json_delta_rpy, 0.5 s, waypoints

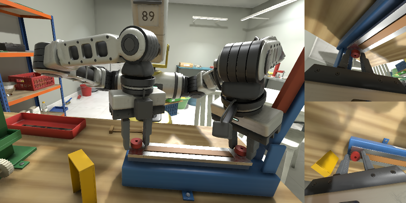R 451 -10 98, 0 1 -100, -44 90 1, 37. L 450 235 101, -23 36 -91, -85 -52 1, 31. Base. Camera 742 23 295, -95 -1 -32, -3 100 7

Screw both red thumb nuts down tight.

{"right": {"position": {"x": 0.0, "y": 0.4, "z": 0.8}, "rotation": {"roll": -0.2, "pitch": 0.4, "yaw": -36.1}, "grip": 0.00}, "left": {"position": {"x": -1.2, "y": 0.0, "z": -0.1}, "rotation": {"roll": 0.2, "pitch": -0.3, "yaw": -36.2}, "grip": 0.00}, "base": {"forward": -0.1, "left": 0.0, "turn_left": 0.0}}
